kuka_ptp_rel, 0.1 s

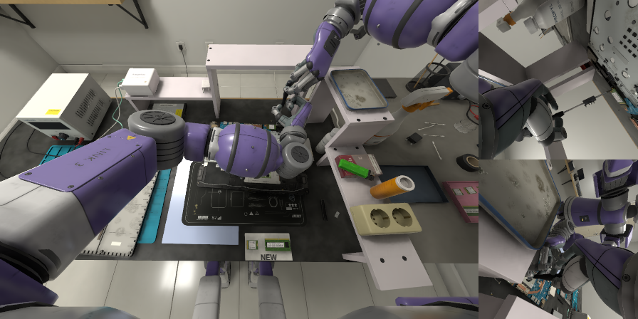R joints 118 33 -94 56 137 -102 -158, 542 -142 203, 10 57 -82, -99 15 -2, 4, tips 14 37 123, 25 54 125, 5 58 125, -11 43 56. L joints 90 -2 -104 88 -29 -86 20, 550 -134 141, 89 43 -11, -44 89 -9, 8, tips 17 -30 106, 18 -64 108, 6 -43 74, -10 -40 66. Torso joints 384. Base. Head 0 63. Camera 164 0 503, 46 0 -89, 0 -100 0

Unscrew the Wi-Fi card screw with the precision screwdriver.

R: PTP_REL {A1 -0.03, A2 -0.01, A3 0.02, A4 0.11, A5 -0.01, A6 0.09, A7 0.08}
R: GRIP(0.0)
L: GRIP(8.0)
L: SET_index({index_x 0.3, index_y 1.1, index_z 0.2})
